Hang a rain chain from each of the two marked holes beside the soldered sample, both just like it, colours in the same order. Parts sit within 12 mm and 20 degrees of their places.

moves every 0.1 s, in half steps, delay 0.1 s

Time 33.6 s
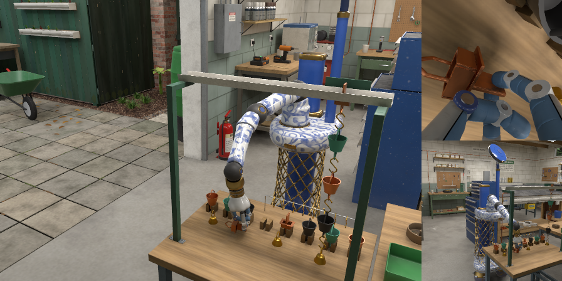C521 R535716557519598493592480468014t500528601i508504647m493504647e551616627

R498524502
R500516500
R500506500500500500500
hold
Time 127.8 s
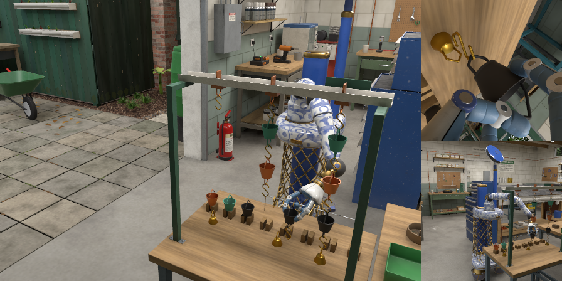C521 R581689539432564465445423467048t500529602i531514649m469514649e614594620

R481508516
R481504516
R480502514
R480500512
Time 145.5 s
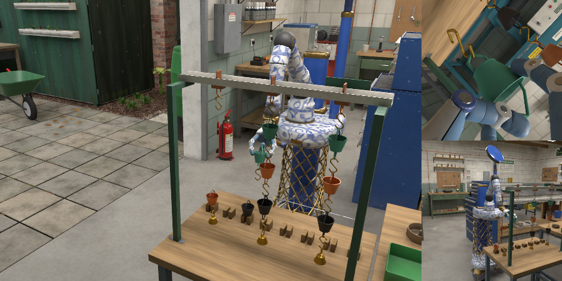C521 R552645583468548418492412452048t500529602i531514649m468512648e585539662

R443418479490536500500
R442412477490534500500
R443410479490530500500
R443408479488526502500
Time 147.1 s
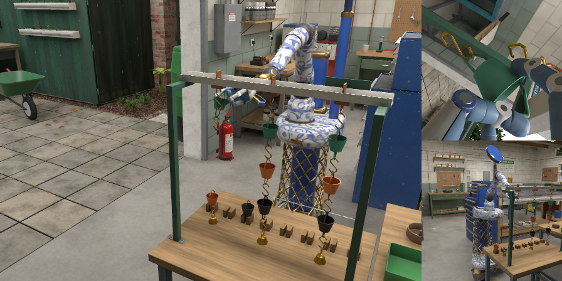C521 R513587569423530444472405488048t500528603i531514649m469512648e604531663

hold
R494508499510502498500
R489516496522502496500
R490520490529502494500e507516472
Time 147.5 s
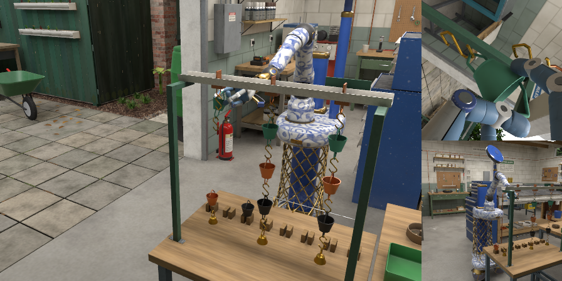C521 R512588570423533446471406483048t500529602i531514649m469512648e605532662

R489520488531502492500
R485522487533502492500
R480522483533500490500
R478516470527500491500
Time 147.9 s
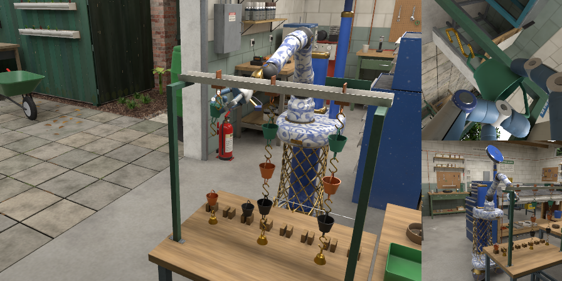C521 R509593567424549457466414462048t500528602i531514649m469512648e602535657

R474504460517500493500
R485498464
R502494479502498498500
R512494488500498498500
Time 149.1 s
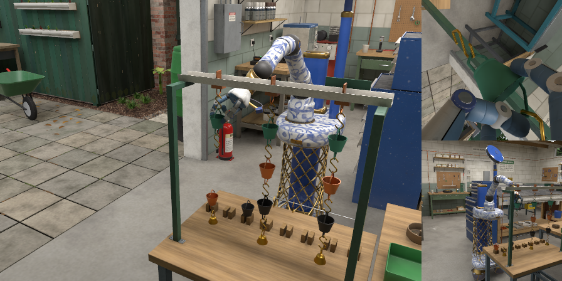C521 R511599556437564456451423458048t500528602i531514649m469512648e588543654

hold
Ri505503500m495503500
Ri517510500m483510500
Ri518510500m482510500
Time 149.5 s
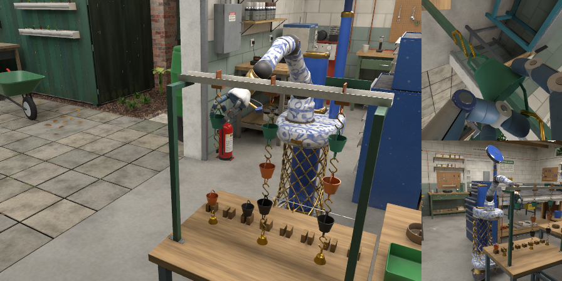C521 R511599556437564456451423458052t500528602i534515649m466513648e588543654

Ri515509499m485510499
Ri501503498m499504499
Ri495500498m505502499
hold
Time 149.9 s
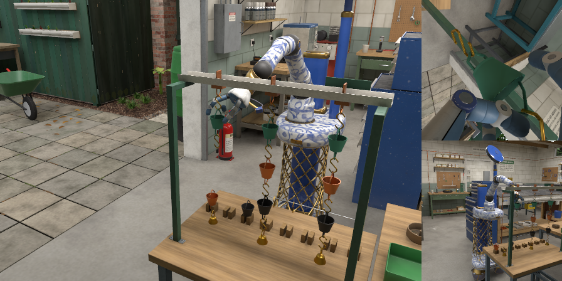C521 R511599556437564456451423458073t500528603i547525648m453524648e588543655

Ri497500499m504500499
Rm502500499
Ri499500500
Rm500501500
hold
R505500503
R524500518
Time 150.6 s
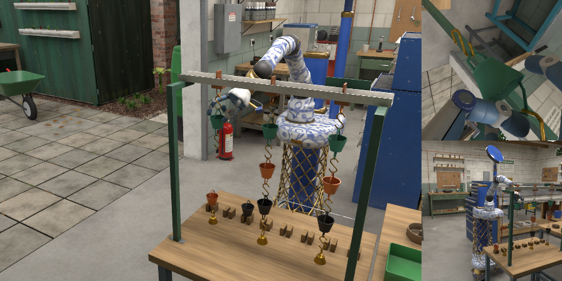C521 R511599556437564456451423458068t500528603i543524647m458524647e588543654

R545500534
R564506555500502500500e560452535
R568520568500506500500
R541546574498514500500
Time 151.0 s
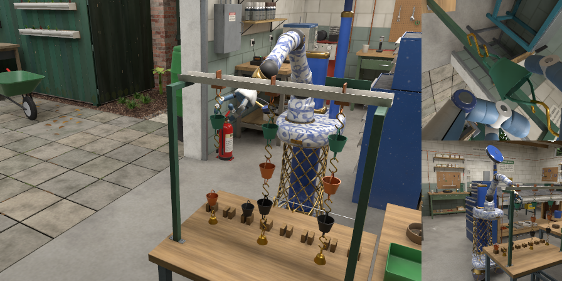C521 R519599563437563455452423459068t500529602i543524647m458524647e596536660

R504570571498520500500
R477586558500522500500
R466592547500520500500
R469600539500516498500e512538438
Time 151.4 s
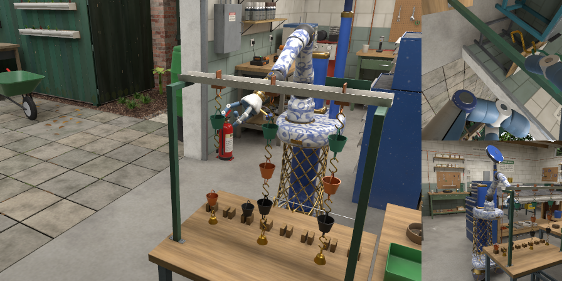C521 R522613578431562463447422466068t500528603i543524647m458524647e605533660

R479604530501512496500e514546434
R495608517503506493500
R504610511502500491500
R513610506504496489500
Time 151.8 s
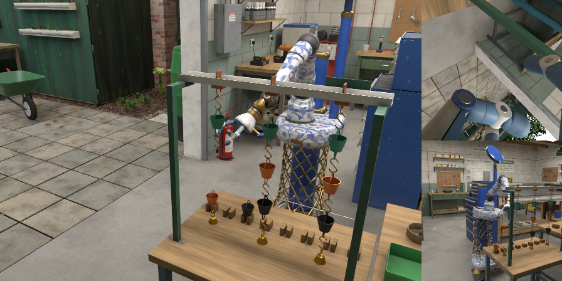C521 R517635585430564469443424470068t500529602i543524647m458524647e607543646

R519610504504492489500
R516608511504490489500
R513604524502490491500
R505596546499492496500
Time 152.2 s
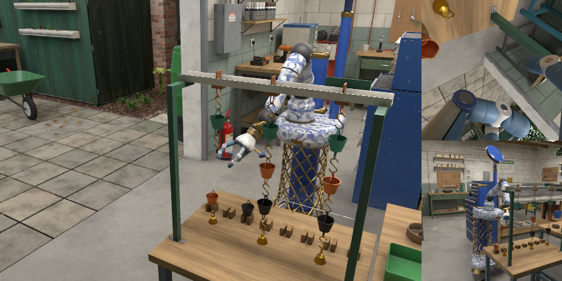C521 R521659586437570468439429465068t500528602i543524647m458524647e597552641

R494584564496494501500
R483572579493496505500
R478566584491498508500
R477574570493500505500
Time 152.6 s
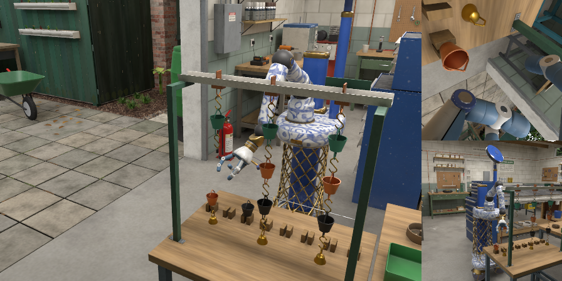C521 R520678599437569464441428464068t500528602i543524647m458524647e577560646

R479582549497500505500
R484574523
R491556506
R496530499
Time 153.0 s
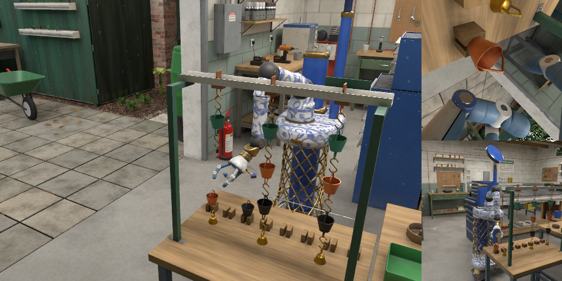C521 R515694610435566462444425466068t500528602i543524647m458524647e565574647

R498510500498500500500
hold
hold
R488516492
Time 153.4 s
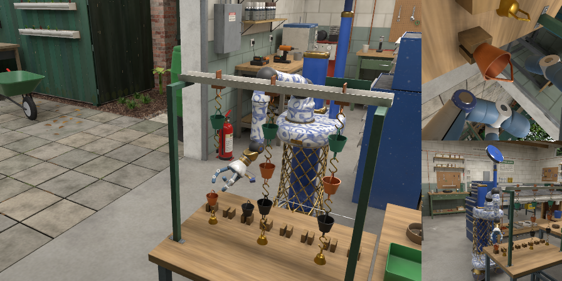C521 R514698610435565461444424467068t500528603i543524647m458524647e564578646

R475536485
R470544481
R472542483
R479534488
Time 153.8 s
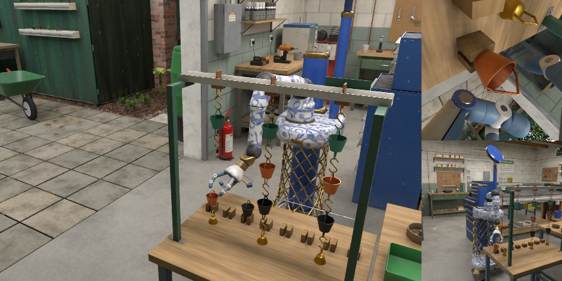C521 R510705607435565462444424467068t500529602i543524647m458524647e562585645

R486526492
R493514495
hold
hold
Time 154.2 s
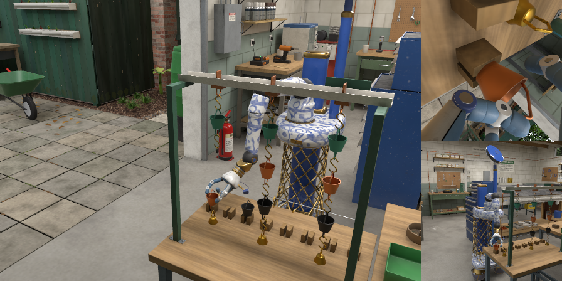C521 R507710605435565462444424467068t500528603i543524647m458524647e561591645

hold
Ri484492500m515491500
hold
Ri485492500m515491500
Ri486492498m515492498
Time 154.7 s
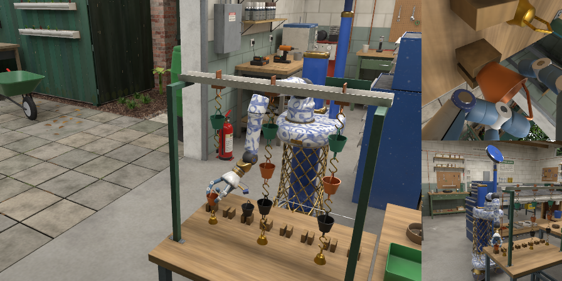C521 R507710605435565462444424467054t500528602i533519647m467519647e561591645

Ri484492497m517493497
hold
Ri485495497m515496497
Ri485496497
Rm515496497
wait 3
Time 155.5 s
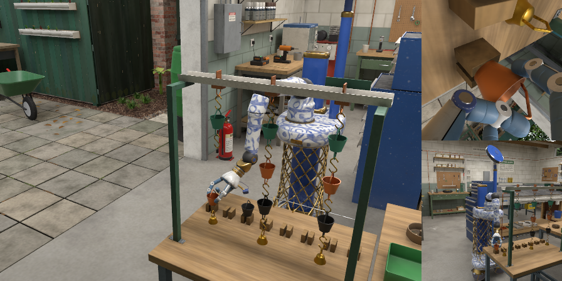C521 R507710605435565461444424467049t500528603i531515649m468515649e561591645

R502472502
R504440501502496500500
R519428502500486500500
R535436503498476502500
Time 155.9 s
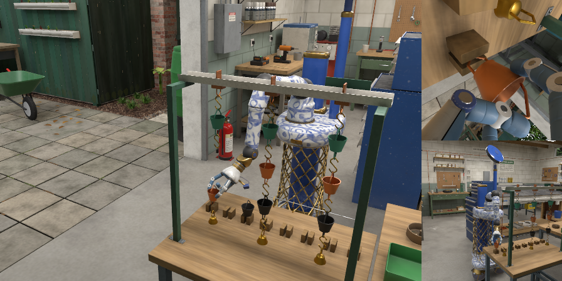C521 R508702605436565460445424465049t500529602i531514649m468514649e562585646

R545450503496468503500
R549462503496464503500
R550468505496464503500
R550468505496464503500
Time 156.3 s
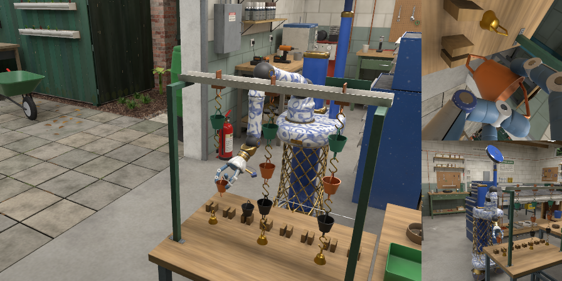C521 R518692605446563445456423455049t500528602i531514649m468514649e561573652

R550470505498462502500
R552470504498462502500
R552474504496464503500e486480535
R552478504496462503500e486486533
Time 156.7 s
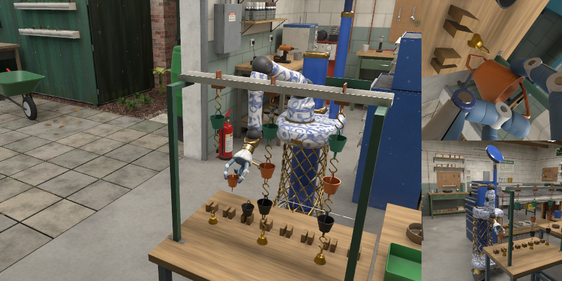C521 R529685606461561431471421446049t500529602i531514649m468514649e559567658

R554484506497462505500
R556488507497462505500
R556492507497462505500
R557496509497464505500
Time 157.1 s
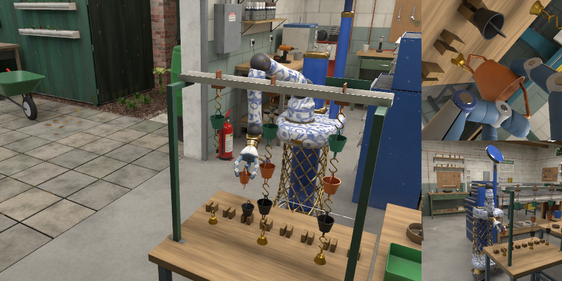C521 R542682607479559422490419442049t500528602i531514649m468514649e558564663

R559498509497464507500
R558500507497464507500
R558500507497464507500
R557498509499464506500
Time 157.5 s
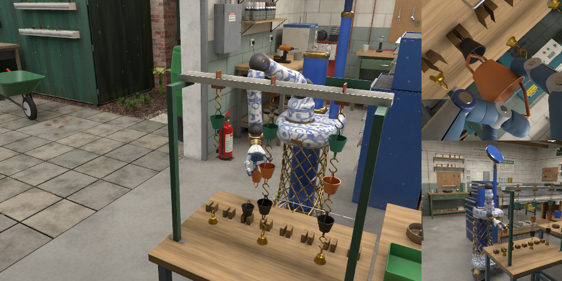C521 R555681609497557418509418443048t500528602i531514649m468514649e557565664

R559498509499462506500
R558498507497464507500
R556498507497464505500
R556502507499464504500
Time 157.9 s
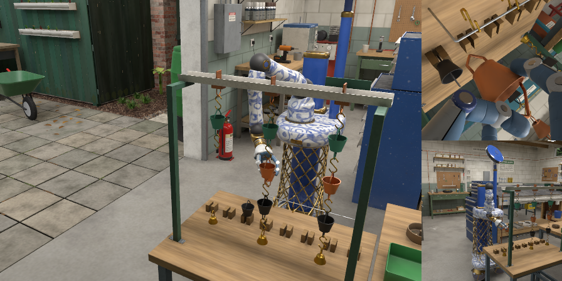C521 R568681610516556419528418450049t500528602i531514649m468514649e557565663

R548528505499470504500
R537552503499476504500
R520556500498486502500
R506546499
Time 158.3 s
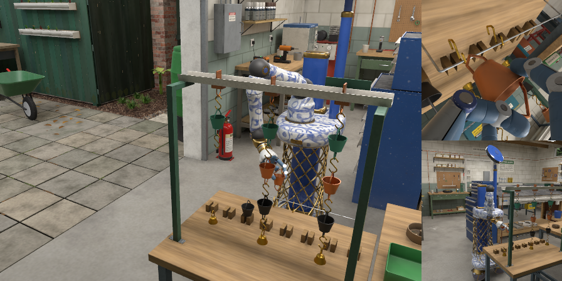C521 R578688612531556423541419458048t500528603i531514649m468514649e556571660

R500528500
hold
hold
hold
R491506487500492502500
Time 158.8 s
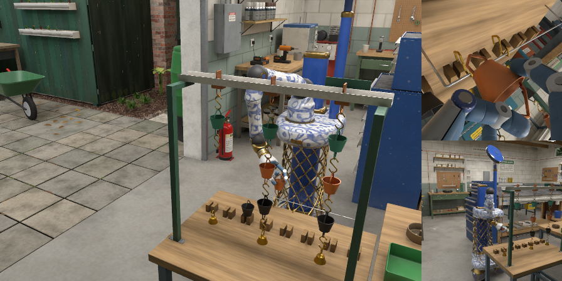C521 R578693611531556423541419458049t500529602i531514649m468514649e554577658

R483512475499486504500
R482510473499490504500
R487504476
R490500480
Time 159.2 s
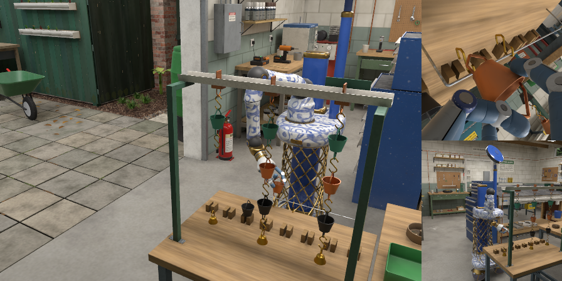C521 R576695607535556425545420461048t500528602i531514649m468514649e555579657

R491496483500500500500
R494486491
R497478496
R498472498
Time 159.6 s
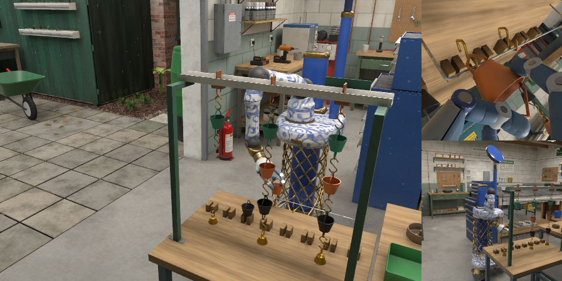C521 R574694604536556425545420461049t500528602i531514649m468514649e556578656

R497470496
R494472491
R491474483
R488472480
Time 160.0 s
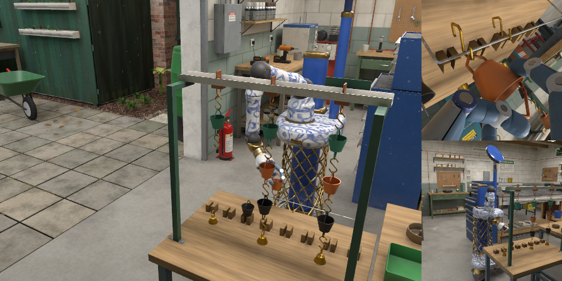C521 R573688603535556425545420461049t500528602i531514649m468514649e558572657

R488464478
R488444480500502500500
R486428482498508498500
R481438485497520496500
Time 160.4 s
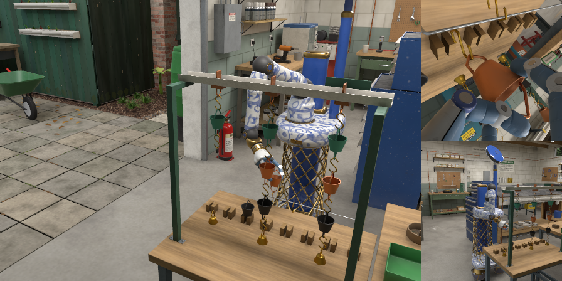C521 R571680598535556425545420461048t500528603i531514649m468513649e561565658

R473458485497530494500
R470472483495536493500
R471476485495536493500
R471476487495536493500
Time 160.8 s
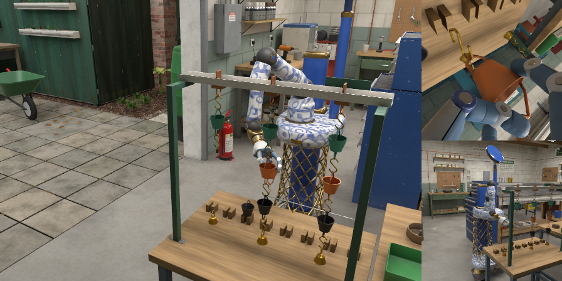C521 R565669595521553418533417455049t500529602i531514649m468513649e564557661

R471478485495536493500
R473478485497536494500
R471476485497536494500
R473476485497538494500
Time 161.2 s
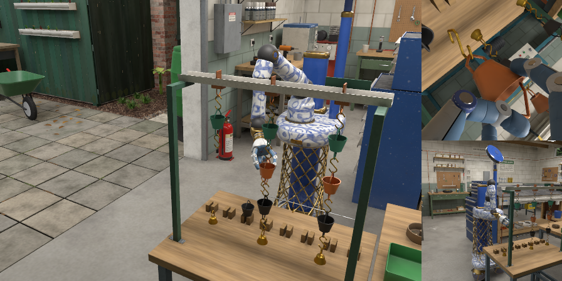C521 R558664591501550413516415451048t500528603i531514649m468513649e566554662

R470476483495538495500
R470474483495536493500
R468472484495536493500
R466468482495536495500
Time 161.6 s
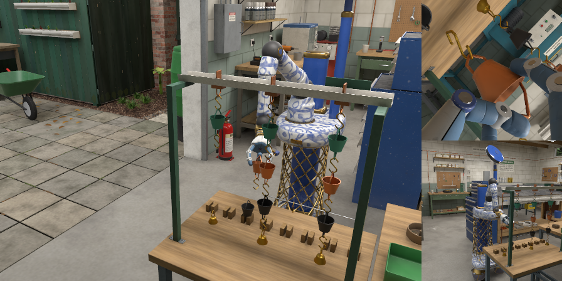C521 R551659588480548415498413451048t500529602i531514649m468513649e571550661

R463466479493536497500
R457460476491536498500
R452456475489536498500
R446448472488536500500
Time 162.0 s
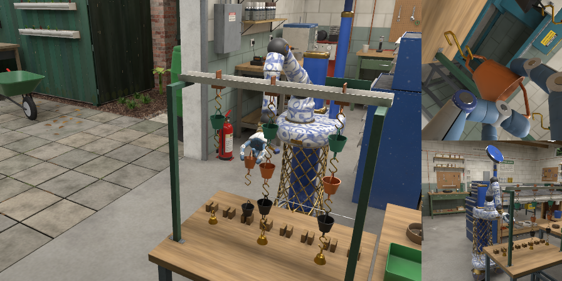C521 R542652584460545420483411458048t500528602i531514649m468513649e577547659

R439442471488536500500
R435438470486534503500
R432432466484534503500
R430430465484534503500
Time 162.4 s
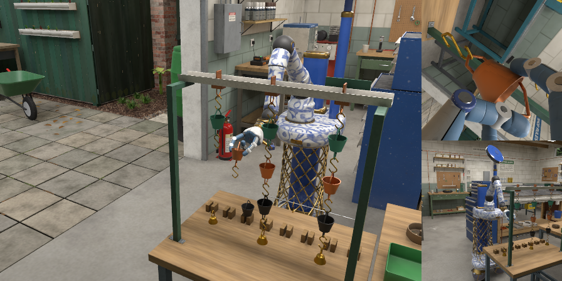C521 R529640578440538430473408473048t500528602i531514649m468513649e583544657

R432432466487532505500
R446444474489526504500
R462460481493518503500
R480478490494510503500
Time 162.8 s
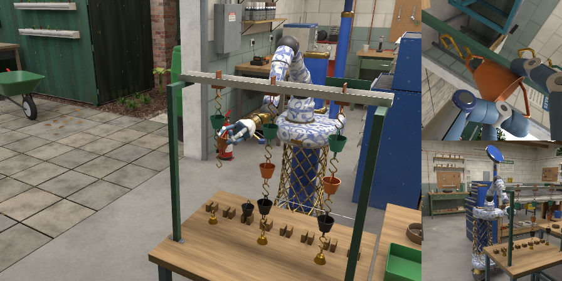C521 R515626571425531441470405488048t500528602i531514649m468513649e587544654

hold
hold
hold
hold
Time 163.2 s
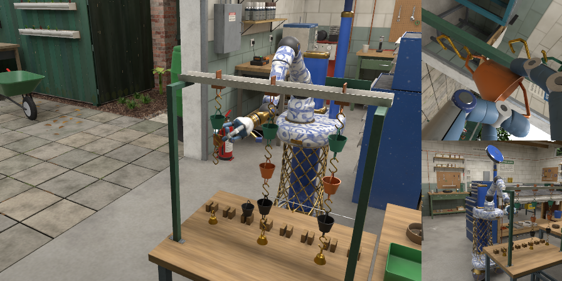C521 R512623570422529444471405492048t500528603i531514649m468513649e587545653

hold
hold
hold
hold
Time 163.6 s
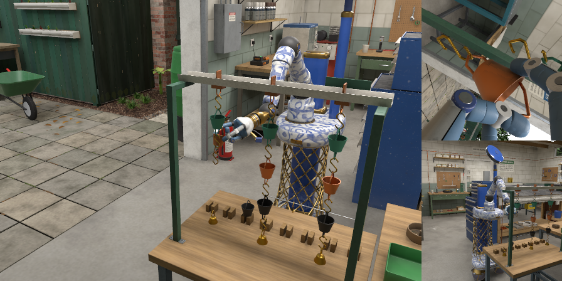C521 R513623570422528444471405492048t500529602i531514649m468513649e587545653

hold
R495506497512502498500
R490516492524502495500
R488524488529502492500
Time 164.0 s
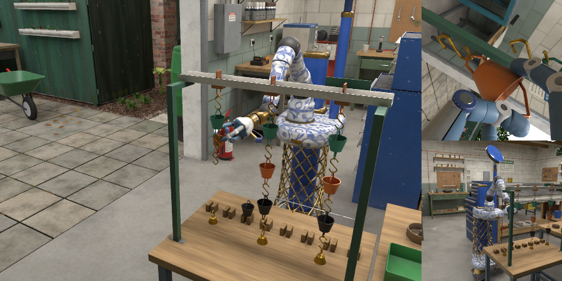C521 R512624570422531446470405489048t500528603i531514649m468513649e588545652

R485526487533504492500
R484522481533504492500
R482518473531502490500
R479510463523500491500
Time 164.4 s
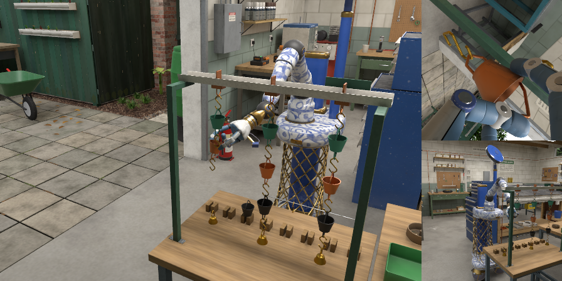C521 R509630567423547457465412468048t500529602i531513649m468513649e592549646

R477502456515500493500
R489496465507500497500
R502494481
R512496489500500498500
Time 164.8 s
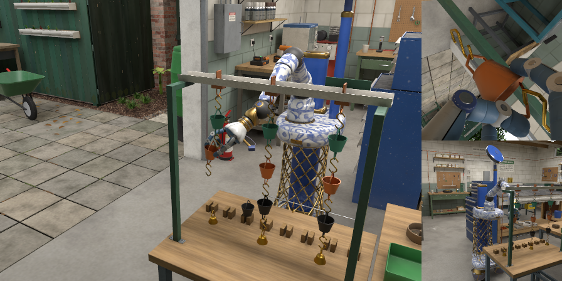C521 R505631559426556463460419458048t500528602i531514649m468513649e590556641

R513502493499500496500
R513508493494498491500
R515514493491498485500
R513518493488498482500
